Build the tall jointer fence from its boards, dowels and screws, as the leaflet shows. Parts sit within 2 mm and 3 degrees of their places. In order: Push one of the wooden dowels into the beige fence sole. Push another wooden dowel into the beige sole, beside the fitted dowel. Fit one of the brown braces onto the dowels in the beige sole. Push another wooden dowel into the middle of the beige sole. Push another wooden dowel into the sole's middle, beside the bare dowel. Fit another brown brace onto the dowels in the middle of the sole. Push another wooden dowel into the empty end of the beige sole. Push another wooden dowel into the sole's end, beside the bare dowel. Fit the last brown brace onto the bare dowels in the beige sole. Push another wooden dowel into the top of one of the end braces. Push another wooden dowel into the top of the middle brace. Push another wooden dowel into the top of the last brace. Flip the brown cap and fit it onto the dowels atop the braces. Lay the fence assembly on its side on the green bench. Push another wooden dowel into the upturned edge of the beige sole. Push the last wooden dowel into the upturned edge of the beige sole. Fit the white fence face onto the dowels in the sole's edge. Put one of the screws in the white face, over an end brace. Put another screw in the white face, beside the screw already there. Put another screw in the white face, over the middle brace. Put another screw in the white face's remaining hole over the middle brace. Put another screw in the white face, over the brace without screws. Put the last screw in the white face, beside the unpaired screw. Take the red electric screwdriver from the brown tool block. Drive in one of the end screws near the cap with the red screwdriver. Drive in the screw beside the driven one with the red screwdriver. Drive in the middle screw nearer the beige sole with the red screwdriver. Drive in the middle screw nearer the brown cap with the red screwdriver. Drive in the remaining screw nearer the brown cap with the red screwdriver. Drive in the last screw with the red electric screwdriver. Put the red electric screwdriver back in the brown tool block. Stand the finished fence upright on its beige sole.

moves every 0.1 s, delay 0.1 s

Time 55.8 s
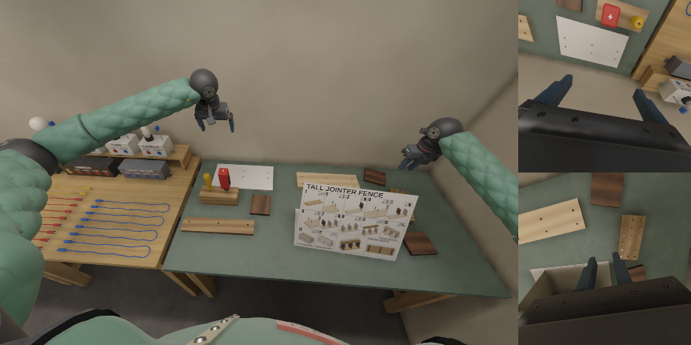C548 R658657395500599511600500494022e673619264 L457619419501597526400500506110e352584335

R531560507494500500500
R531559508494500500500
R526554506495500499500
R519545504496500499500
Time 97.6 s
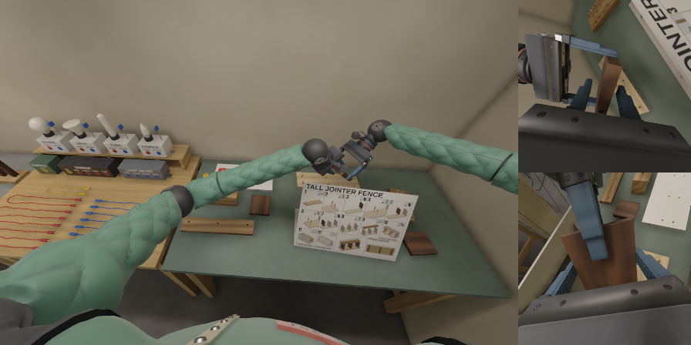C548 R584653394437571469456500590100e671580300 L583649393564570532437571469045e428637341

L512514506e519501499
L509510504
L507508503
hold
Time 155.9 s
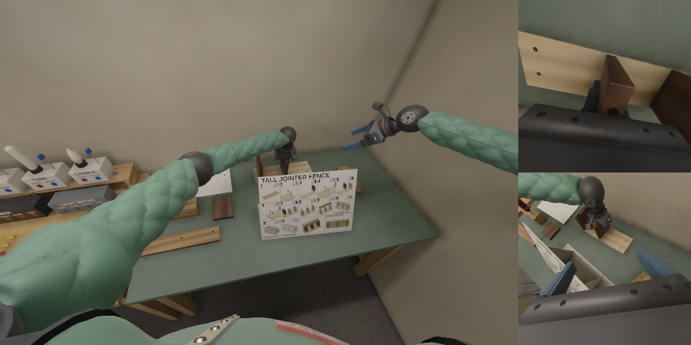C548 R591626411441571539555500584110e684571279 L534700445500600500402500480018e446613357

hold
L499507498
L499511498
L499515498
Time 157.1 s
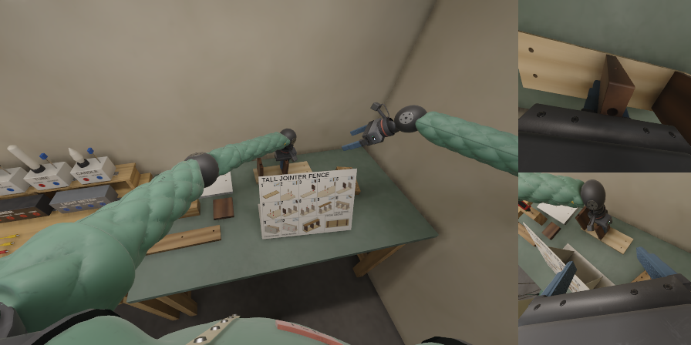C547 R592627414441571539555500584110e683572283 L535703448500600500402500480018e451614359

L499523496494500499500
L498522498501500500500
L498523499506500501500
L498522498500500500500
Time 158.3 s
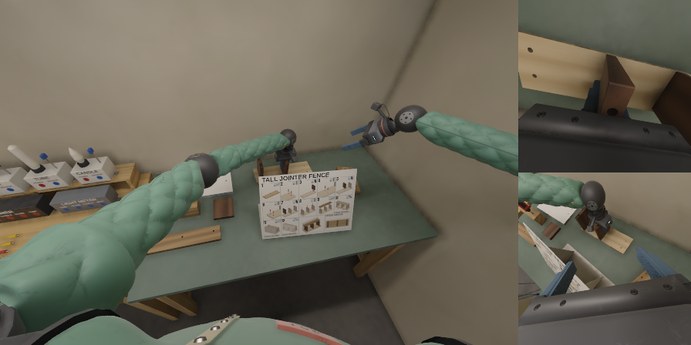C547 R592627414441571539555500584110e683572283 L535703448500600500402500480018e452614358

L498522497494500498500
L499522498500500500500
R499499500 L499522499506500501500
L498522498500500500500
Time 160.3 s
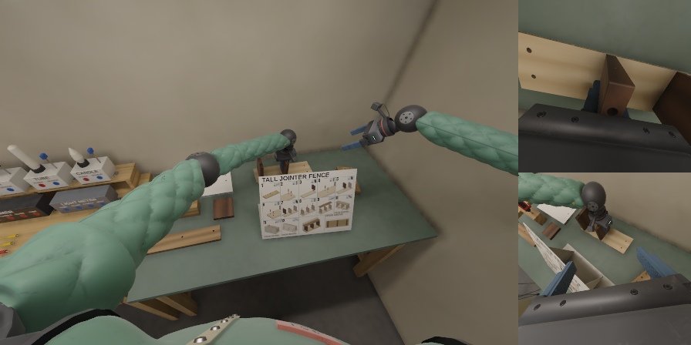C547 R592627414441571539555500584110e683572283 L535704448500600500402500481018e452613359

L498523497500500500500
hold
hold
hold
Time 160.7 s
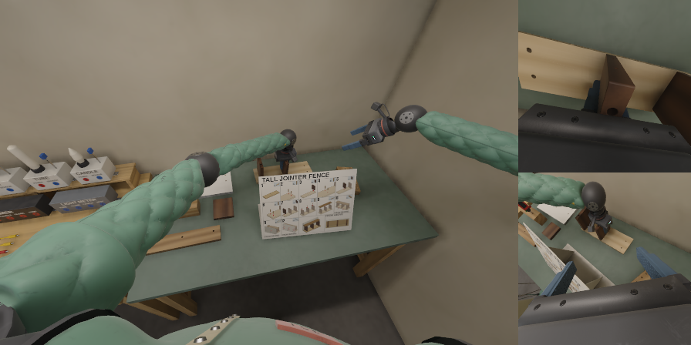C547 R592626413441571539555500584110e684572283 L535704448500600500402500480018e452613359

L498523497500500500527
hold
hold
hold
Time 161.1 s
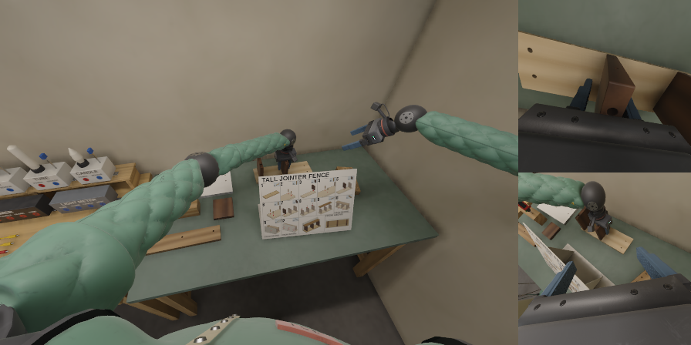C547 R592627413441571539555500584110e683572283 L535704448501600500402501480045e451614359

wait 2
R504507503499500498493 L498514497
R509516507497500495477 L498503497
R514525511495500492500 L498486497
R520531513493500490464 L498466497
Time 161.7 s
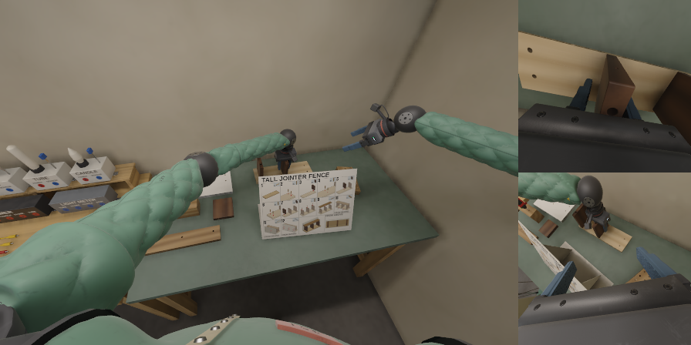C548 R593630414443573537555500584100e682572283 L535703447500600500402500480045e450613358

R526540514492500487500e485506529 L498444497e491482509
R530547516491500485473e480507537 L495437494e490481509
R533552520490500483500 L480448489
R534554523490500483479 L462468483
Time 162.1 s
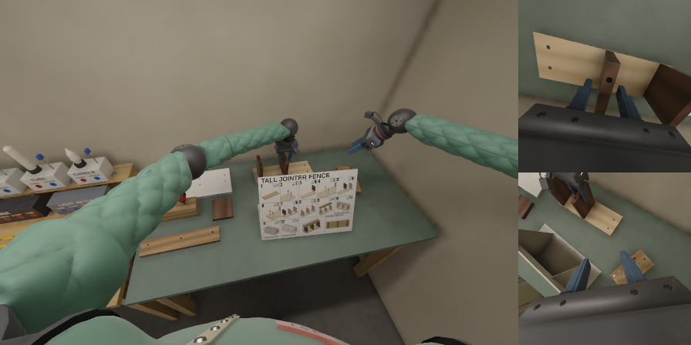C548 R606650421459587526555501584039e675574293 L533682444500600501402500481045e435605360

R535557524489500483500 L447486478
R536558524489501482500e461518551 L441496476
R536555524489501482500e456518552 L438501474
R535552523490500483500e451521551 L438501473
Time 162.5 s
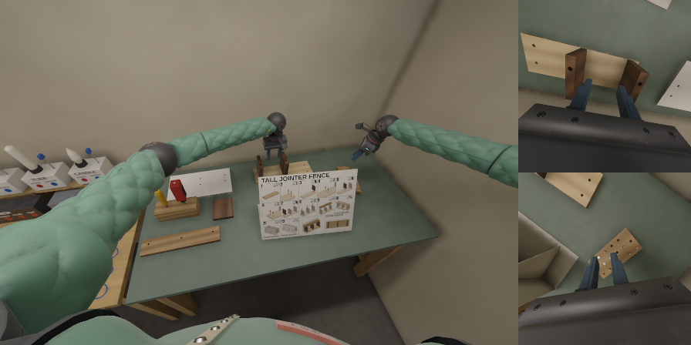C548 R619671430478597513555501584022e667579306 L515676436500600501402500481045e415606358

R530549518492500486500e451525546 L439500473499500500500
R521542512494500489500e453526540 L445500475
R513534506496500493500e461524528 L452500478
R504524502 L462499483
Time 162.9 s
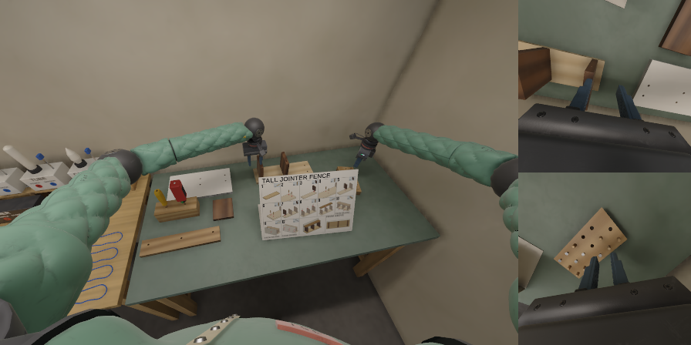C548 R632691438497600500555501584022e653586320 L492677425500600500402500481045e390606349

R502513500 L472499487
R500505499 L480500491
L490500495
R498499499
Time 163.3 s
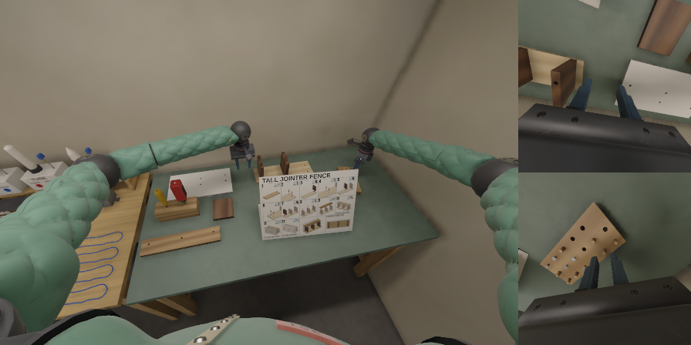C548 R634698439500600499555501583022e649589323 L479677420500600500402500481045e378605344

hold
hold
hold
hold
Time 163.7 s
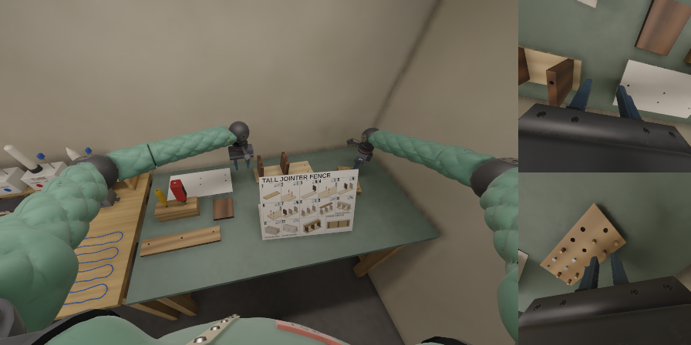C548 R634698439500600499555501584022e649590323 L479677420500600500402500481045e377605343

R500497498
L500500499
hold
R499498499
hold
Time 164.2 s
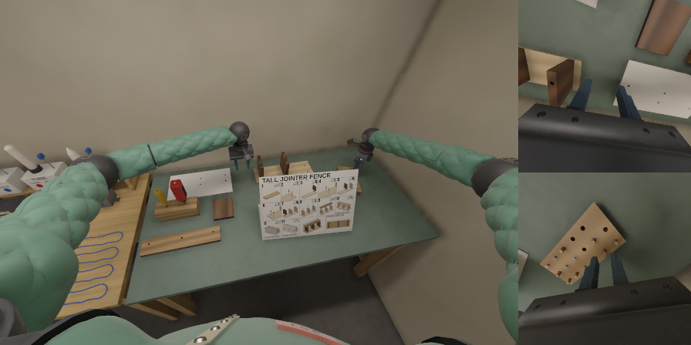C548 R634698439500600499555501584022e649589323 L479677420500600500402500481045e378605344

hold
R498506499
R498513499
R498517499
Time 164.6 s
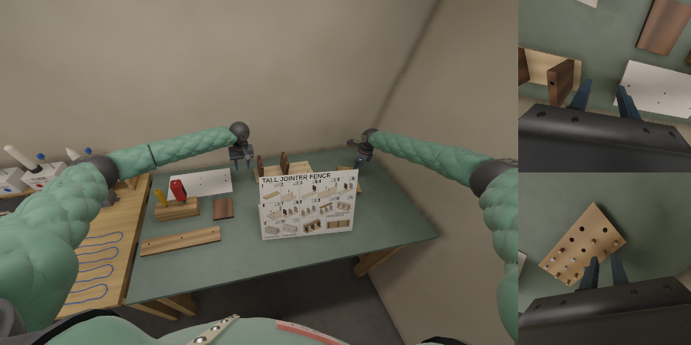C548 R634701439500600499555501584022e648591324 L479677420500600500402500481045e378605344

R500513500
R499508499
hold
hold
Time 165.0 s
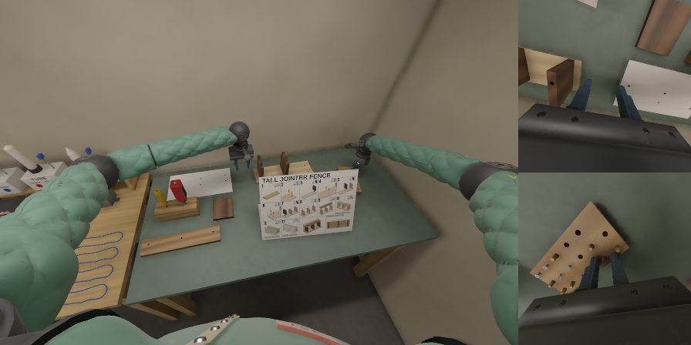C548 R634706439500600499555501583022e645594324 L479677420500600500402500481045e378605343

R499497498501500499478
hold
R499498499500500500500
hold
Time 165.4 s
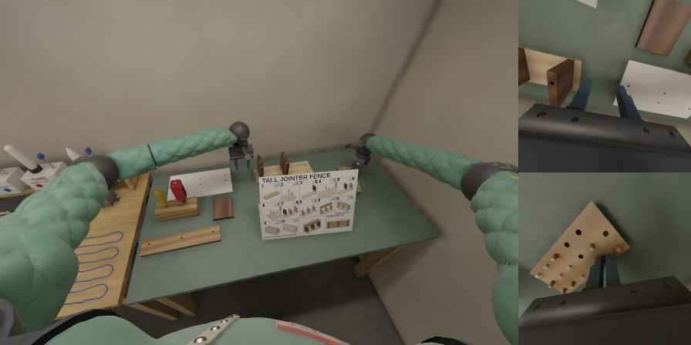C548 R634706439500600500555500584006e646594324 L479677420500600500402500481045e378605344

hold
hold
R499490499
R499482499
R500477499e494493508
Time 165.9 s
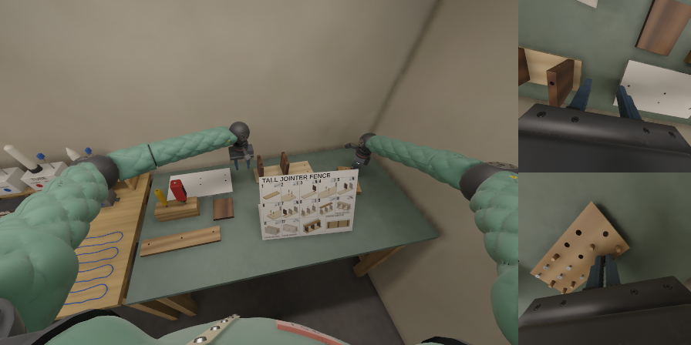C548 R634705439500600499555500584006e646594324 L479677420500600500402500481045e378605344

R498478498
R493480499
R484485500
R472491502
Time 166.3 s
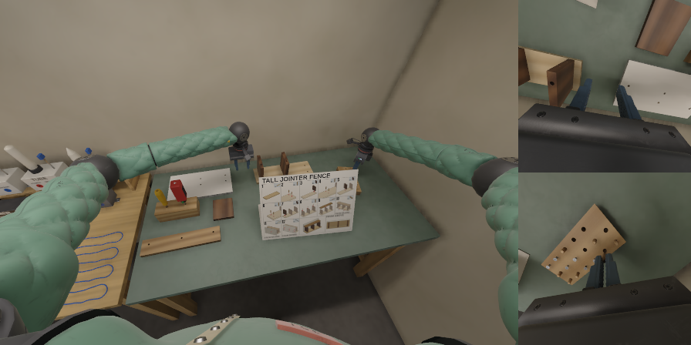C548 R633697439500600500555500584006e649589323 L479677420500600500402500481045e378606344

R460496503
R448499504e472507522
R440499504e469507523
R436498504e466508524
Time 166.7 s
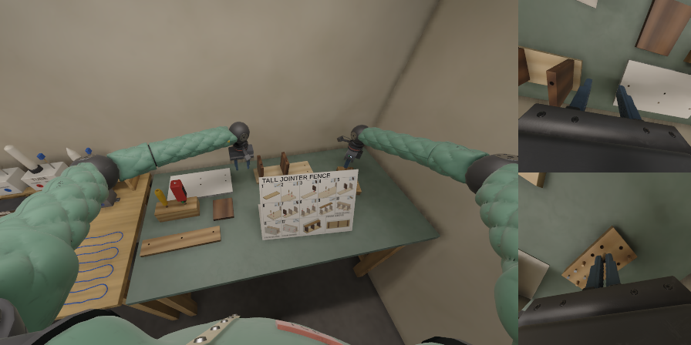C548 R617695441500600500555500583006e646588326 L479677420500600500402500481045e378605344

R434497504e463510525
R434498505e460510525
R438499504e460510523
R445501503501500500500e461511522
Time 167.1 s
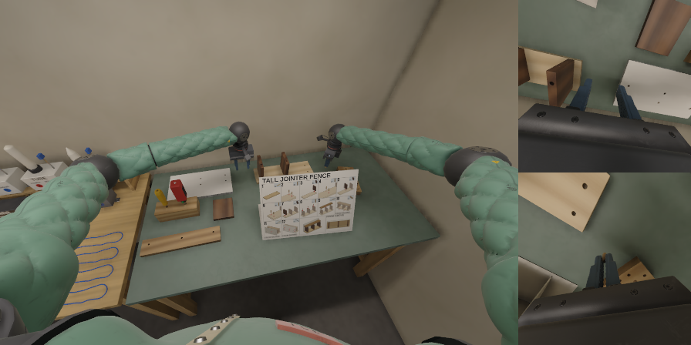C548 R591695443500600500555500584006e636589334 L479677420500600500402500481045e378605344

R454503503
R471509501
R486513500
R496510499
